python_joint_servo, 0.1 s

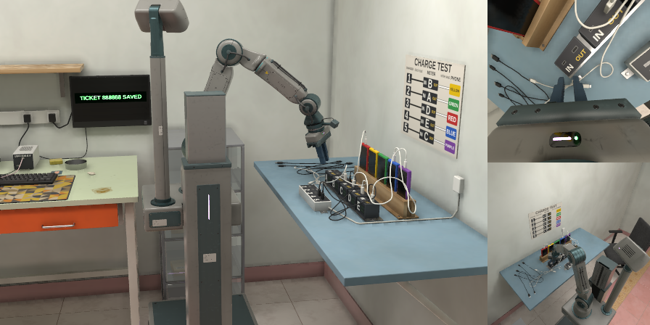R joints 80 14 -28 116 21 38 15, -32 -469 100, 3 -29 -96, -69 68 -23, 17. Torso joints 410. Base. Camera -2159 248 670, 95 -18 -25, -19 -98 0
arm.servo_j([1.389, 0.244, -0.482, 2.025, 0.370, 0.655, 0.257])
arm.gripper.move(0.017)
torso.move(0.410)
base.move(0.000, 0.000, 0.000)

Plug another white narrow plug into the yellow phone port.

arm.servo_j([1.281, 0.309, -0.516, 1.960, 0.341, 0.775, 0.608])
